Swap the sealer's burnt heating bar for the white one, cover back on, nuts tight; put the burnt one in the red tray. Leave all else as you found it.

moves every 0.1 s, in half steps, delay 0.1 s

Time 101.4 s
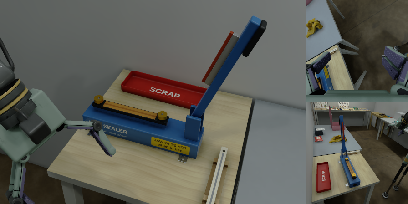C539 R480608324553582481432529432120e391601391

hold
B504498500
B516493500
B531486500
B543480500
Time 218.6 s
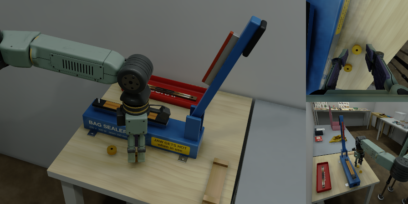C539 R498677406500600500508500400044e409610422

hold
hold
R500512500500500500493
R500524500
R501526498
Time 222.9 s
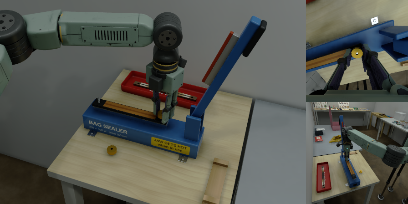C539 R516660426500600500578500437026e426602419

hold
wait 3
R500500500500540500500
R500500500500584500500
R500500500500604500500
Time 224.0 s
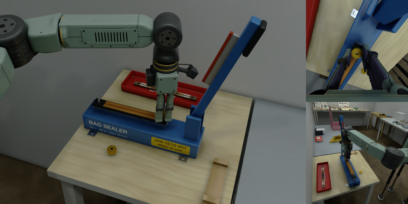C539 R516660426500600500495500400026e426606420

R500500500498604499500
R500500500498604499500
R500500500500606500500
R501500498500606500500
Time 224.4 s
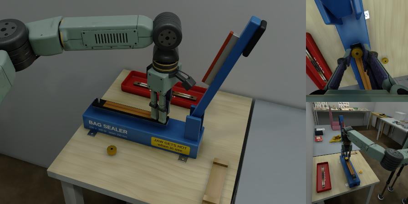C539 R516660426500600500427500431026e426608421

R498500499500604500500
R498500499500606500500
R498500499500606500500
R498500499500606500500
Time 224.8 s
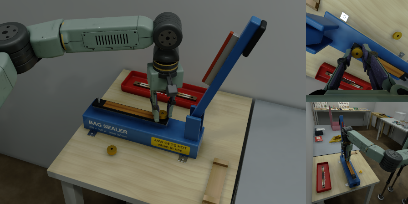C539 R516660426500600500400500501026e427610421

R498500499500604500500
R498500499500606500500
R498500499500604500500
R498500499500606500500
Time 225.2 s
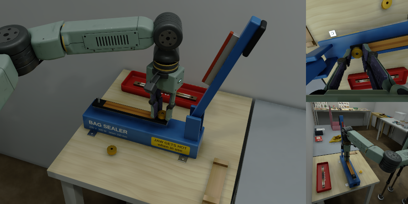C539 R516660426500600500427500569026e427612421

R498500499500600500500
R498500499500562500500
R498502499500526500510
R497502500500506500509
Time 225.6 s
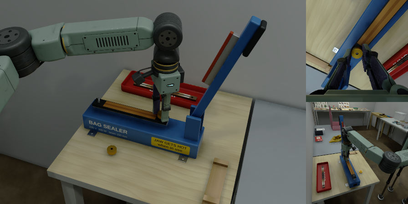C539 R516660426500600500476500597026e427613421

hold
hold
hold
hold
hold
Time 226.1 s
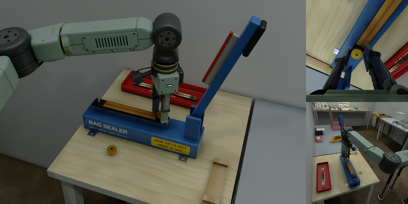C539 R516661426500600500477500597035e427613421

R500498500500456500500e504506501
R500498500499410502500
R500500500499386502500
R500502500500386500500
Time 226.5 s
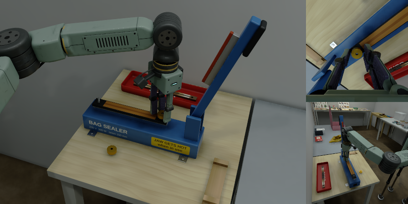C539 R516661426499600499432500574035e427613421

R500500500500384500500
R500498500500386500500
R500500500500386500500
R500500500500388500500
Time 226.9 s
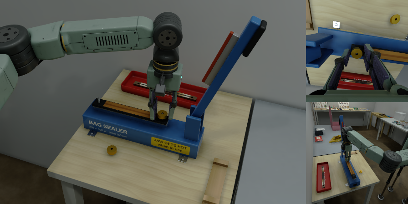C539 R516661426500600500400500499035e427611421

R500500500500388500500
R500498500500384500500
R500500500500384500500
R500500500500386500500
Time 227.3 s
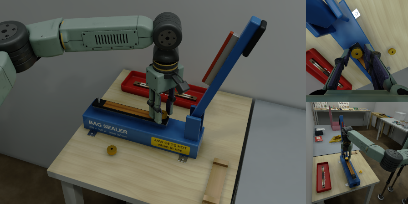C539 R516660426500600500432500426035e426608421

R500500500500386500500
R500498500500386500500
R500500500500388500500
R500500500500386500500
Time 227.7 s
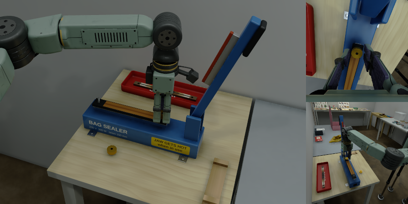C539 R516660426500600500507500400035e426605420

R500500500500384500500
R500500500500386500500
R500500500500386500500e500490497
R500498500500386500500
